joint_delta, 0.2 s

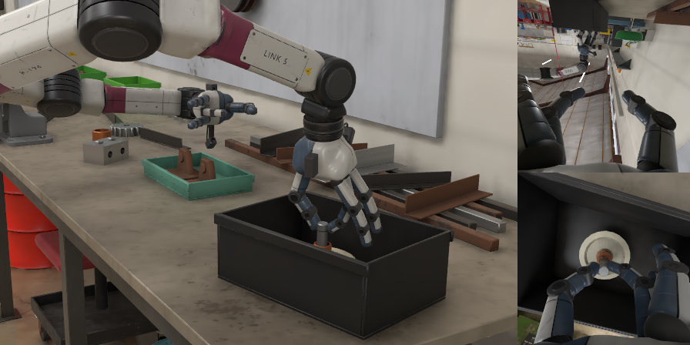R joints 134 52 28 76 -52 -61 60, 602 -467 103, 13 12 -98, 54 -84 -3, 9, tips 0 -15 144, 23 78 145, 0 12 146, -23 78 145. L joints 77 12 123 24 152 82 -6, 718 34 191, 0 -100 6, 100 0 0, 56, tips 0 38 145, 23 -103 129, 0 -36 146, -23 -102 130. Torso joints 204. Camera -52 -1378 470, 49 84 -25, 86 -50 1

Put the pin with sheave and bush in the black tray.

R497500500498501502498491t500502499i500500500m500496498r500499500 L500500500500500500500501t500500500i500500500m500500500r500498499
